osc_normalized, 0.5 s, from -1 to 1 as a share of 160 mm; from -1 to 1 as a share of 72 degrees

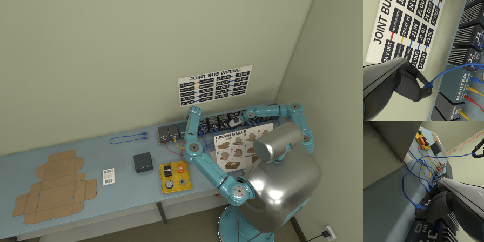R 534 -207 73, 21 -8 -98, 36 93 0, 3, tips 16 34 124, 16 59 125, 7 45 63. L 689 89 266, 27 28 -92, -74 68 -1, 3, tips 16 -34 124, 17 -59 125, 6 -45 62. Base. Camera -174 647 1492, 55 -32 -78, -55 -83 -5

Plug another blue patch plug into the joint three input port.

[-0.015, -0.059, -0.066, 0.034, 0.054, 0.000, 1.00, 0.000, 0.000, 0.000, 0.000, 0.000, 0.000, 0.000, 0.000, 0.000, 0.000, 0.000, 0.000, 0.000, 0.000, 0.000, 1.00, 0.007, -0.001, -0.001, 0.000, 0.000, 0.000, 0.000, 0.000, 0.000, 0.000, 0.000, 0.000]
